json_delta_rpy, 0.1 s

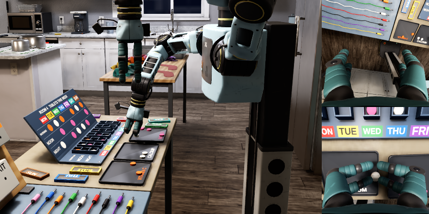R 385 -216 43, 20 -4 -98, -18 -98 0, 5, tips 19 -11 108, 19 10 107, -19 13 108, -19 -13 109. L 358 312 400, 0 0 -100, 0 -100 0, 112, tips 19 66 131, 19 -66 131, -19 -66 131, -19 66 131. Base. Camera 318 1277 572, -3 -96 -26, -100 4 -1

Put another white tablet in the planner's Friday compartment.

{"right": {"position": {"x": 14.0, "y": -15.5, "z": 1.8}, "grip": 0.04}}
